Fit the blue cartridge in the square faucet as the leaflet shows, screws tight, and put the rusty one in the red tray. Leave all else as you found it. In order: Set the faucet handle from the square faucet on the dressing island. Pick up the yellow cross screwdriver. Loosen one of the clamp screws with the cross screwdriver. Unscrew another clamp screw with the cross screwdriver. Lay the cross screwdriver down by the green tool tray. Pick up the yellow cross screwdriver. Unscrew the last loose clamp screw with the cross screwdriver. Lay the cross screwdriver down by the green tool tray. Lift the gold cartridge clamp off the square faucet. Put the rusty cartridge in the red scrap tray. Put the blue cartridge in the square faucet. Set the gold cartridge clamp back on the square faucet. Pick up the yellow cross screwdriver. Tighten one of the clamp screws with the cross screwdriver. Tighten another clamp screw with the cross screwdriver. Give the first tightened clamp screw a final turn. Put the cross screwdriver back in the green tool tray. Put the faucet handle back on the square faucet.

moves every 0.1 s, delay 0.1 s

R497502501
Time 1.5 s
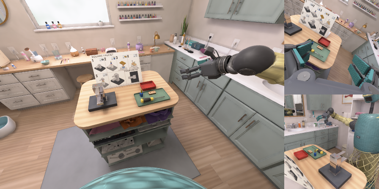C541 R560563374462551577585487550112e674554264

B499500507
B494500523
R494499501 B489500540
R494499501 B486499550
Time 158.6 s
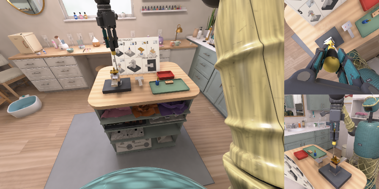C541 R454540412501600500585500448031e537490335

R498503501500444501500e540511511
R498503502499444501500
R499503502499444501500
R499503502499444501500
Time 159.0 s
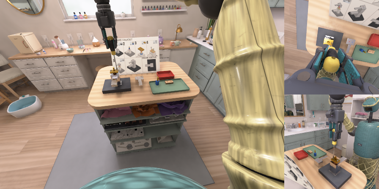C541 R454540412501600500596499528031e541496341

R500503502499444502500
R499503502499444501500
R499503502499445501500
R499503502499446501500
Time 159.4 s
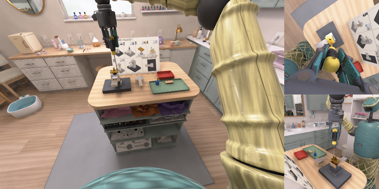C541 R454540412501600500544499590031e545504346

R499503502499447501500
R499503502499447501500
R499503503499446501500
R499503503499447501500
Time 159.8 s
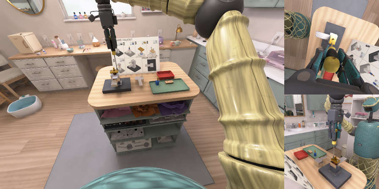C541 R455540412501600501476499597031e546508350

R499503503499447501500
R499503503499447500500
R498503503499447500500
R498503503499447500500
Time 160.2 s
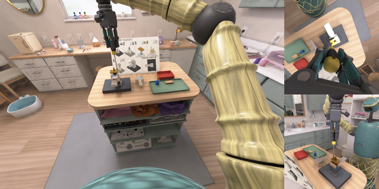C541 R455540412500600501409500542031e547516354

R498503503500447500500
R498503503500447500500
R498503503500448500500
R497503503500447500500
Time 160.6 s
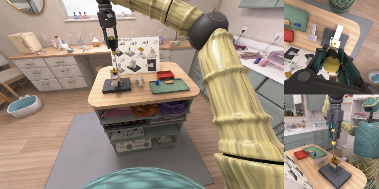C541 R455540413500600500406500465031e547521357

R497503503500459500500
R498503503500479500500
hold
hold
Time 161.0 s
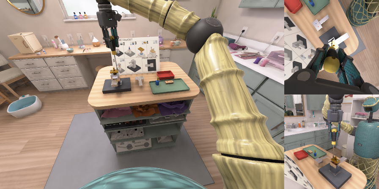C541 R454540413500600500433500426031e546523358

hold
R498498502
R498494502500504500500e525490495
R498494502500523499500e526468482
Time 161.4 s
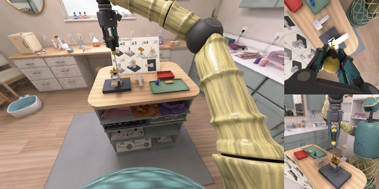C541 R454540413500600500433500426031e546523358

R498497501500544499500e525447469
R499499500500553500500e523446466
R499500501500554500500
R500501503500554500500e524476482
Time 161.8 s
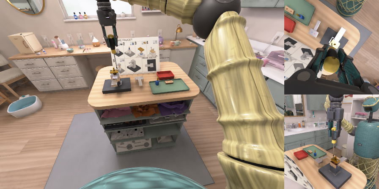C541 R454538413500600500402500480031e544503347

R501502504500555500500
R501500501500556500500
R500499500500553500500
R502497502500536500500
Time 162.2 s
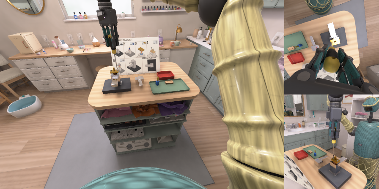C541 R455538413500600500419500559031e542496341

R507494503500517500500
R519492504500511501500
R532491506500513503500
R543494507499515504500
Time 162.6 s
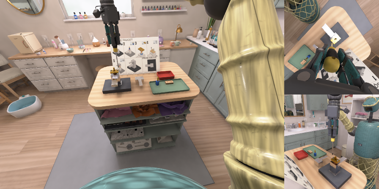C541 R461535413498600501441499580031e550493338

R549498506499517504500
R551505504499518503500
R551508502500517503500
R551509500500517503500
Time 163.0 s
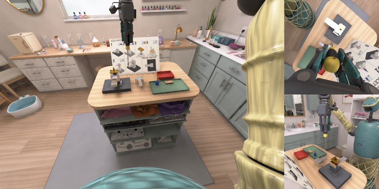C541 R482535415492600501463496593031e570491333

R552510500499517503500
R552511502499517503500
R553511503499517503500
R552511502499517503500
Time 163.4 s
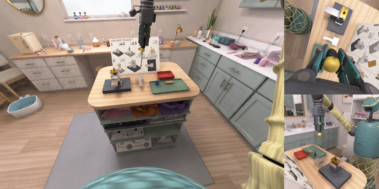C541 R503538414488599503485495599031e586492328

R552511501499517503500e561511471
R552510501500517503500
R552510501500517503500
R552512501499517503500
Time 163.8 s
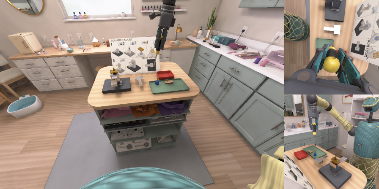C541 R529543415483598507514495599031e608495317

R551515501499518503500
R548520501500518503500
R543526499500518503500
R535533499499517503500
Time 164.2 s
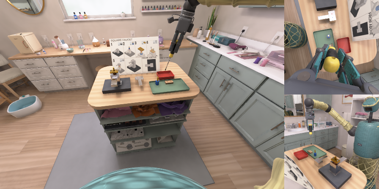C541 R551550414480597511540497592031e624500308

R527537498499516503500
R517533499500512502500
R510523499500508501500
R503511500500504500500
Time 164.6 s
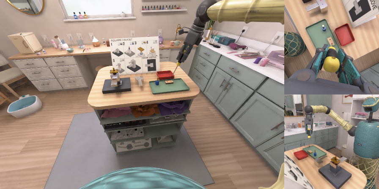C541 R561564413479597515558500582031e632505304

hold
R498501501
R499501501
hold
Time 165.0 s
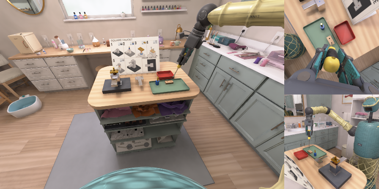C541 R562565413479597516560500580031e633506304

hold
hold
hold
hold
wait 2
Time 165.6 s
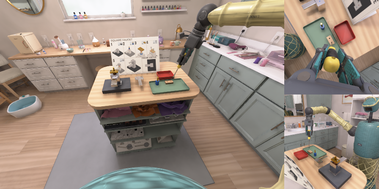C541 R562565413479597516560500580031e633506304

R498500501
hold
hold
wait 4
R498506502e515511492
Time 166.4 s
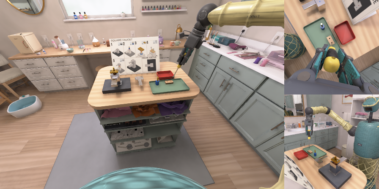C541 R562565413479597516560500580031e633506304

R498511502e515512494
R497513503500500501500
R498513503
R499511503
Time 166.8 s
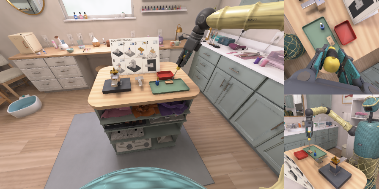C541 R562570413478596516560500580031e633507305

R498508502
R497506502
R496505503499500499500
R494504505498500497500
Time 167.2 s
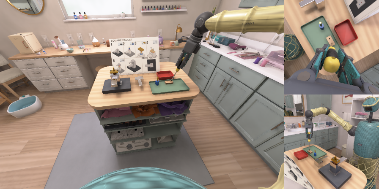C541 R561573414478596515560501580031e633507306

R491503507497500495500
R490503508495500494500
R490504507495500493500
R493504505
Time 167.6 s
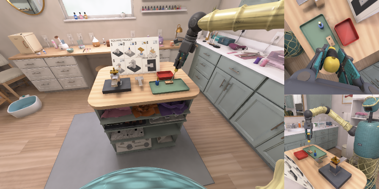C541 R558574416487599509560501580031e624504312

R497502503
hold
hold
hold
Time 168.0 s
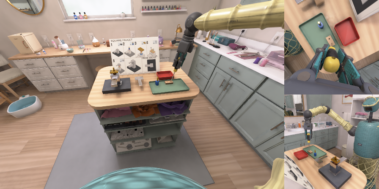C541 R557574417487599509560501580031e623503313

R498501501499500499523
hold
R499501502500500500500
hold
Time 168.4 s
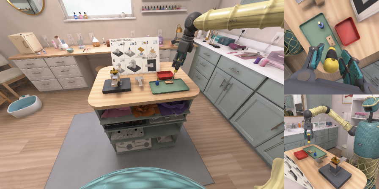C541 R557574417488599508560501580054e623503313

hold
hold
hold
R500494500
R501484499
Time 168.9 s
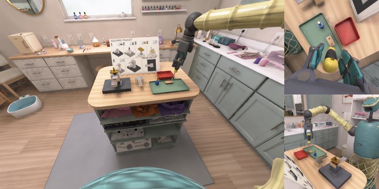C541 R557574417488599508560501580054e623503313

R501471499
R498462498500501500518
R487464499501504500500
R475471499502506501500
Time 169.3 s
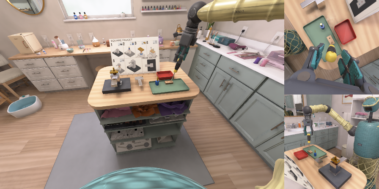C541 R557560415487599509561501579059e621498310

R461484500504508502500
R452493501505510502500
R447498501505511503500e491490496
R446499502505512503500
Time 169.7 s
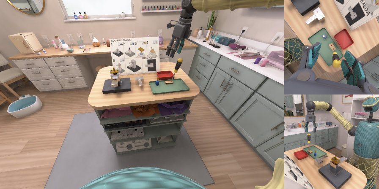C541 R541553415487598517571498570072e611491310

R447500501505512503500
R447500502505511503500
R447502502505511503500
R446504501505511503500
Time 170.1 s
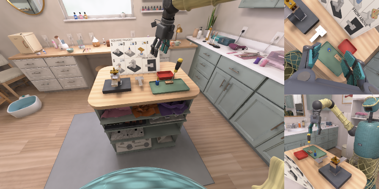C541 R518552415486596526582496557072e596483313

R446506501505511503500e482488496
R446507501505510503500e479488496
R446509501504510503500e478489497
R448511501504510503500e477491497
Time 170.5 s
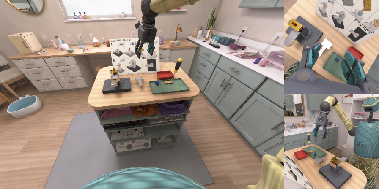C541 R495554415487593535590496543072e576476314

R449512502505510503500e475491496
R449513502505509503500e473492496
R448514502504509502500
R448515501504509502500
